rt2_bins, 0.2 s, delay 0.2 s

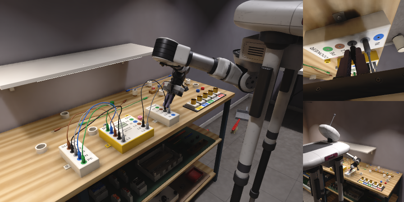R 598 91 80, 0 58 -82, -100 1 1, 11. Base. Camera -97 882 611, 64 -63 -43, -70 -71 0

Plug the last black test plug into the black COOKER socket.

0 128 128 124 128 128 128 254 128 128 128
